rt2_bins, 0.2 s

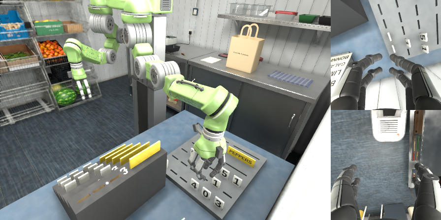R 314 -48 162, 0 0 -100, 0 100 0, 126, tips 18 -74 147, 18 74 147, -18 74 147, -18 -74 147. L 206 785 183, 0 0 -100, -96 28 0, 16, tips 18 16 146, 18 -16 146, -18 -16 147, -18 16 146. Base. Camera 594 1031 678, -55 -65 -52, -78 63 4

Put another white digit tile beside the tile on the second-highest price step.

0 128 128 128 128 128 128 0 128 128 128 128 128 128 128 128 128 128 128 128 98 132 105 128 128 158 222 128 128 128 128 128 128 128 128 128 128 128 128 128 128 128
